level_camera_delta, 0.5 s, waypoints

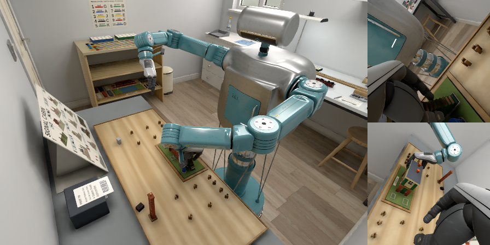R -132 446 865, 0 100 0, 23 0 -97, 12, tips 15 28 124, 15 66 125, 6 44 74. L 54 617 583, -11 98 18, -84 1 -54, 13, tips 16 -27 124, 15 -67 125, 7 -43 69. Base. Camera 680, 2 59 81, 100 -4 0

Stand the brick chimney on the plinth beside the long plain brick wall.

R500500500500500500499t500500500i500500500m500500500 L503480495500500500501t500500500i500501499m500500504
